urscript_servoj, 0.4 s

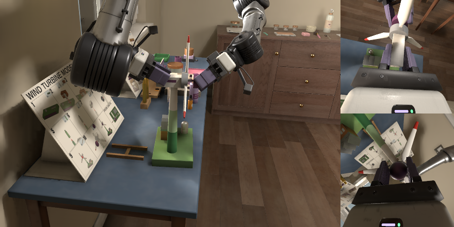R joints -49 8 -74 96 -103 -53 117, -79 116 267, 74 37 -56, -6 87 49, 42. L joints 9 39 -75 124 79 -96 84, 29 121 281, -88 -7 -48, -8 100 0, 28. Torso joints 733. Base. Camera -99 995 581, 11 -90 -43, -99 -13 3
servoj([-0.8484, 0.1480, -1.2950, 1.6837, -1.7935, -0.9303, 2.0407]) # right
rq_move(141) # right
servoj([0.1656, 0.6825, -1.3154, 2.1586, 1.3849, -1.6769, 1.4628]) # left
rq_move(180) # left
set_torso([0.733])
set_base([0.000, 0.000, 0.0000])

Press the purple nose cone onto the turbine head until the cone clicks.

servoj([-0.8474, 0.1478, -1.2919, 1.6893, -1.7876, -0.9264, 2.0343]) # right
rq_move(168) # right
servoj([0.1647, 0.6824, -1.3159, 2.1581, 1.3860, -1.6765, 1.4626]) # left
rq_move(211) # left
